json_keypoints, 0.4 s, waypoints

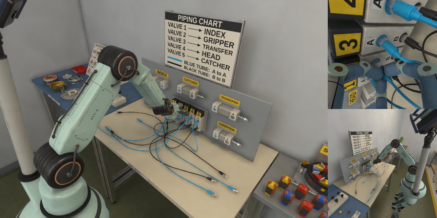R 649 69 117, 75 23 -62, -66 25 -70, 7, tips 0 -8 129, 11 6 133, -12 5 133. Base. Camera -125 -561 799, 61 58 -55, 69 -72 0
{"arm": {"points": [558.9, 41.2, 191.9, 657.4, 65.5, 126.5, 639.7, 72.3, 107.8], "thumb": [0.0, -8.1, 129.4], "index": [10.9, 5.7, 133.4], "middle": [-12.5, 4.9, 133.2]}, "base": [0.0, 0.0, 0.000]}

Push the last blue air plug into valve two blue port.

{"arm": {"points": [562.4, 41.9, 188.5, 661.7, 65.7, 124.7, 649.1, 71.0, 110.2], "thumb": [0.0, -8.0, 129.7], "index": [1.5, 1.2, 127.4], "middle": [-2.8, 1.5, 127.1]}}
